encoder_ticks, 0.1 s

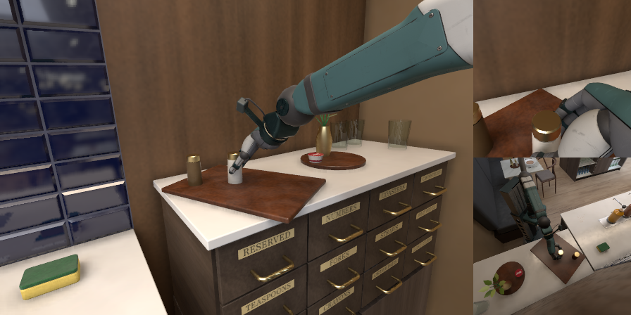R joints 45 8 101 20 55, 520 -403 53, 64 6 -77, 8 -100 0, 30, tips 16 24 124, 21 68 125, 4 69 125. Torso joints 477. Camera 355 189 228, 25 -94 -24, -97 -25 -5
2556,2135,3194,2270,2669,30,16,24,124,21,68,125,4,69,125,477

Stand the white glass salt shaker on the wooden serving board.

2556,2135,3194,2271,2669,33,15,21,124,21,71,125,4,72,125,477
